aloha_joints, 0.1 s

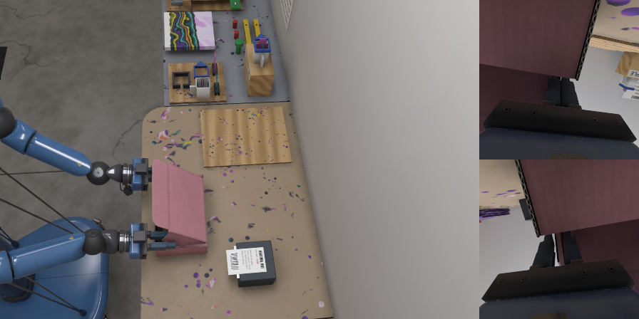R joints -21 -9 80 -109 -23 114, 551 -123 99, 98 -1 -18, 2 100 1, 20. L joints -23 -7 77 -110 -23 116, 558 100 97, 98 -2 -18, 2 100 0, 6. Torso joints 797. Base. Camera 610 -593 1372, 12 50 -86, 99 -12 7
[-0.405, -0.118, 1.351, -1.920, -0.405, 2.024, 0.07, -0.363, -0.156, 1.400, -1.894, -0.393, 1.997, 0.22, 0.797, 0.000, 0.000, 0.000]

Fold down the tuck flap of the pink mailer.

[-0.406, -0.116, 1.347, -1.912, -0.405, 2.014, 0.04, -0.390, -0.215, 1.477, -1.808, -0.431, 1.900, 0.22, 0.797, 0.000, 0.000, 0.000]
